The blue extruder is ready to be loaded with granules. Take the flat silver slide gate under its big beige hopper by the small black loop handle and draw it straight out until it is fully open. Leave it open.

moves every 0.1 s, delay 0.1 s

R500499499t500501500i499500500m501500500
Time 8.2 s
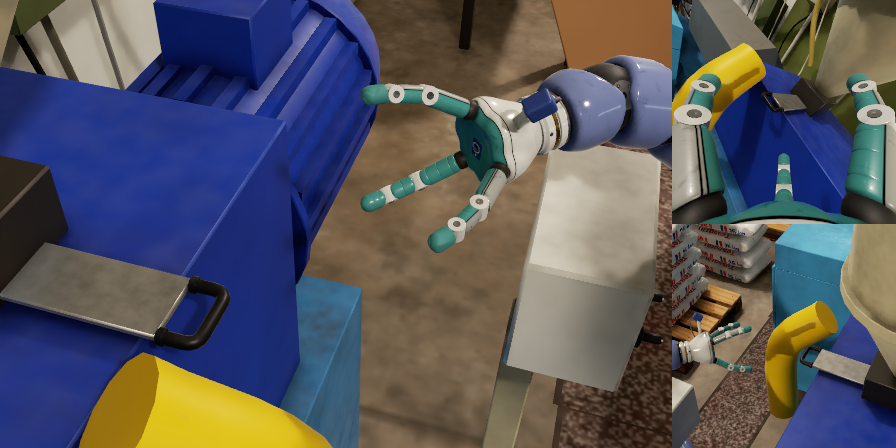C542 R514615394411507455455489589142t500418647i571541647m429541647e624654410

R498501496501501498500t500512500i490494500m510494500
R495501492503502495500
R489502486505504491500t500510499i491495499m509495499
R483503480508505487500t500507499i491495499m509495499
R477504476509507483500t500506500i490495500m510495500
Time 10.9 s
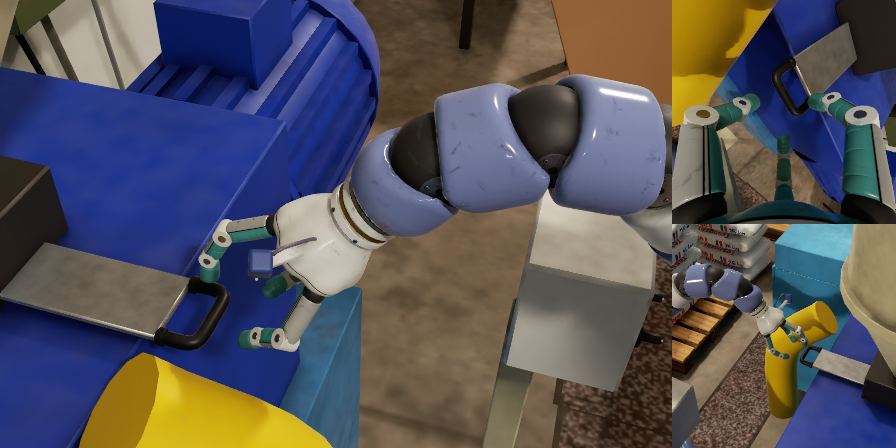C542 R479635375434574510485473595062t500461646i534520647m466519646e585613369

R503499499
hold
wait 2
R500500499t500501500i499499500m501500500
R495506500t500504500i495497500m504498500
R489513500
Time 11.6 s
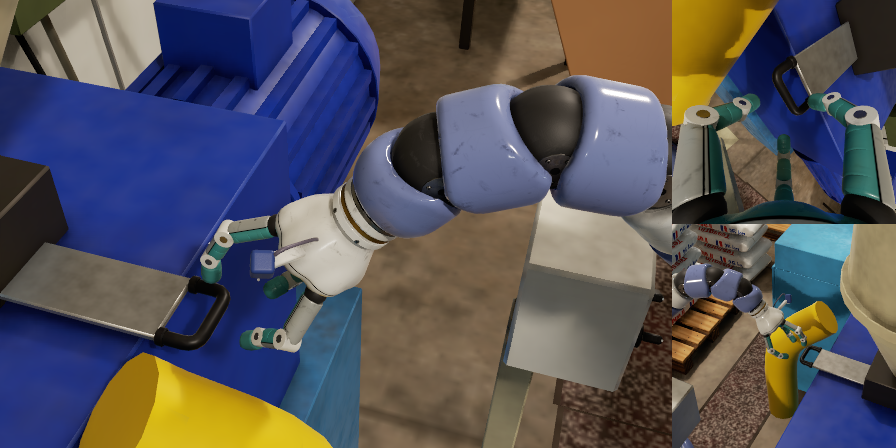C542 R480635375434574510485473595062t500461646i534519647m467519646e585613369

R485520500t500504500i495497500m504498500
R483523500t500504500i495497500m504498500
R484521500t500504500i495497500m504498500
R487518500t500504500i495497500m504498500
R491513500t500504500i495497500m504498500
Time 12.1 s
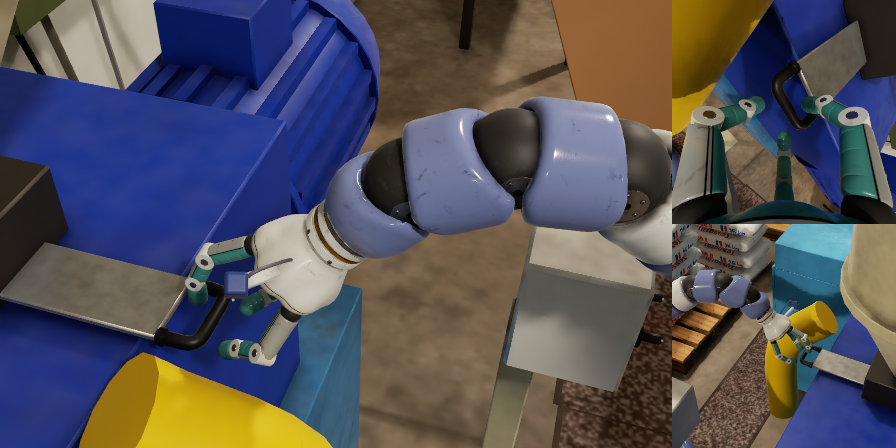C542 R473643375434575510485473595046t500468646i526515647m473516646e582613368

R494508500t500504500i495497500m504498500
R496505500t500504500i495497499m504498500
R498503500t500504500i495497499m504497500
R499501500t500504500i495498500m504497500
Rt500504500i496498500m504497500
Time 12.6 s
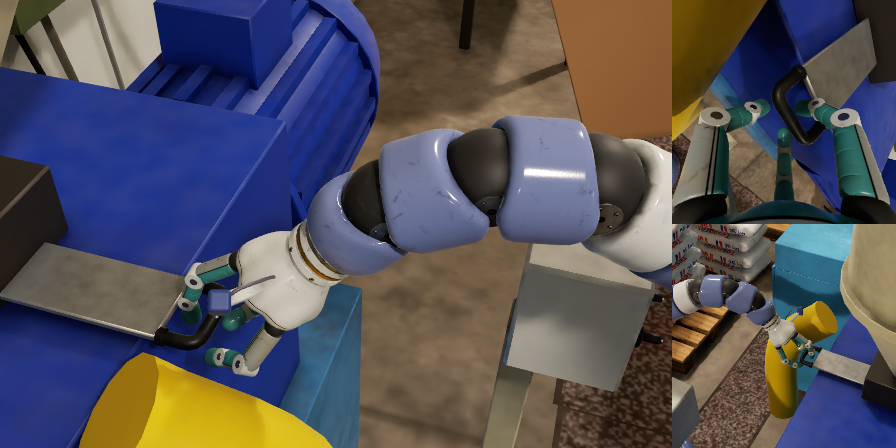C542 R470646375434575510485473595032t500474646i519510646m479513646e581613368

Rt500504500i496498500m504498500
Rt500504500i496498500m504498500
Rt500504500i496498500m504498500
Rt500504500i496498500m504498500
Rt500504500i496497500m504498500
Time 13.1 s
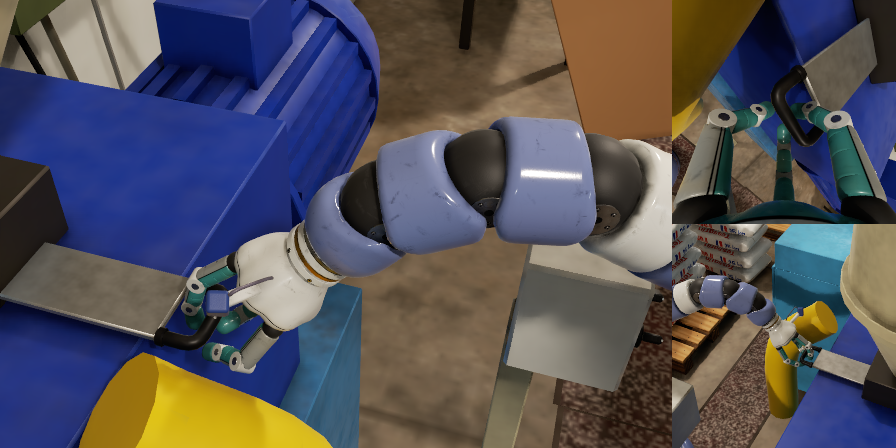C542 R470646375434574510485473595020t500480646i513508647m484509646e581613369

Rt500504500i496497500m504497500
Rt500504500i496497500m504497500
R502498499t500504500i495498500m504497500
Rt500504500i495498500m504498500
Rt500504500i499500500m505498500
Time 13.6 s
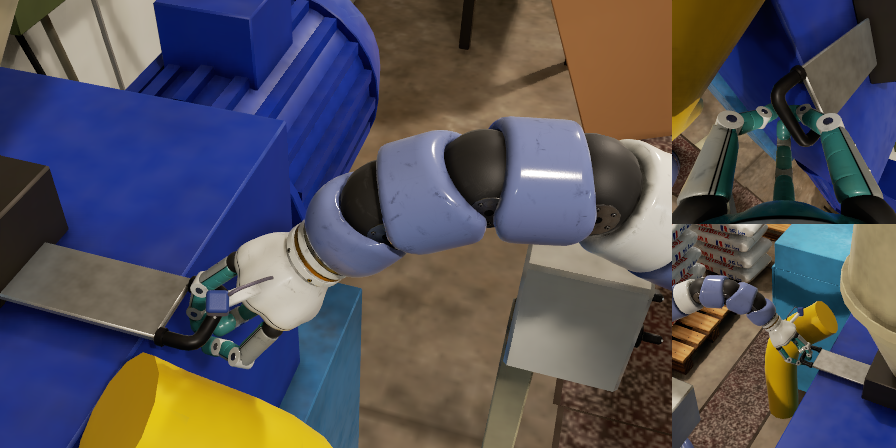C542 R470646375434574510485473595007t500486646i508505647m489506647e581613369

Rt500504500i500500499m505498500
Rt500504500m505497500
Rt500504500
Rt500505500
R504498499t500502499i495497498m505497497
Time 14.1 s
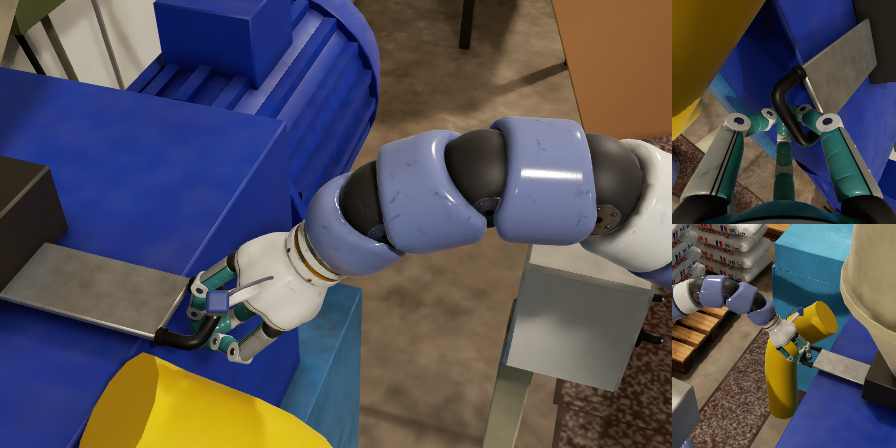C542 R470646375434574510485473595001t500492647i509505647m494504648e581613369

R507498497t500502498i494496497m506496496
R512499496t500504498i493496497m507495496
R520499493
R528499490t500504498
R535499488
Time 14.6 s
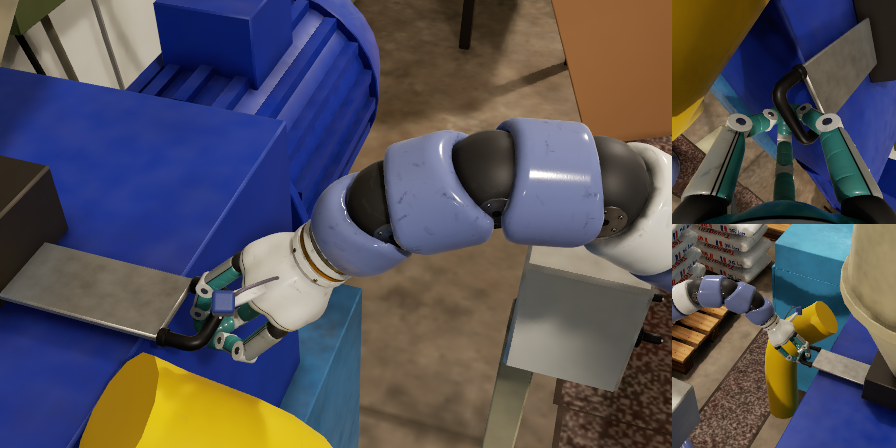C542 R472646374434574510485473595000t500493647i510506648m495504648e582615368

R538499487
R538499487
R536500488t500503498m506496496
R533500489e519517499
R527500491e516513499
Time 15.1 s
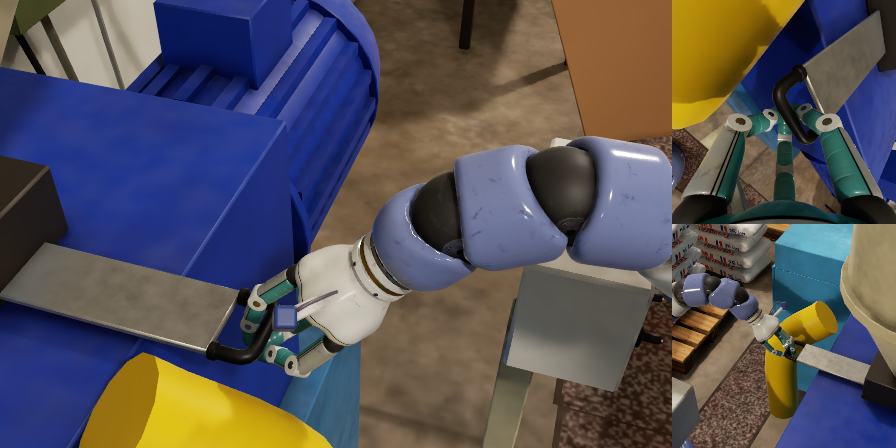C542 R486646370434574510485473595000t500493646i510506648m496504647e592626367

R522500493m505496497e512510500
R518500494t500503499e509507500
R515500495t500502499
R511499496
Rm505497497
